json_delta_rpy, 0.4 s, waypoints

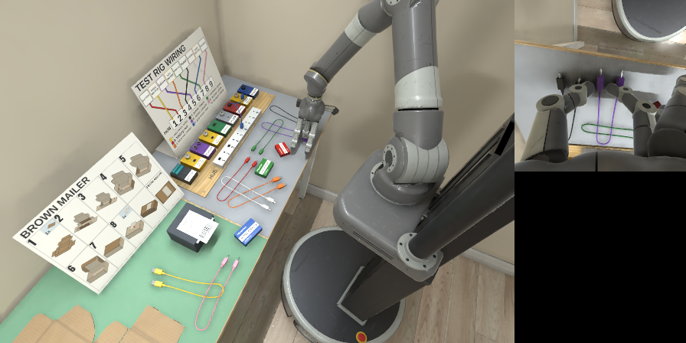R 472 -227 828, 0 0 -100, -33 94 0, 20, tips 0 -22 175, 30 125 157, 0 21 178, -30 122 159. Base. Camera 64 595 1777, 37 -44 -82, -76 -65 0

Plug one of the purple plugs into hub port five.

{"arm": {"position": {"x": 0.1, "y": -0.1, "z": -5.1}, "rotation": {"roll": -0.1, "pitch": -0.1, "yaw": 0.0}, "grip": 0.14, "thumb": {"thumb_x": 0.0, "thumb_y": -0.4, "thumb_z": 0.1}, "index": {"index_x": 0.0, "index_y": -0.2, "index_z": 0.7}, "middle": {"middle_x": 0.0, "middle_y": 0.0, "middle_z": 0.8}, "ring": {"ring_x": 0.0, "ring_y": 3.9, "ring_z": -3.9}}, "base": {"forward": 0.2, "left": 0.0, "turn_left": 0.0}}
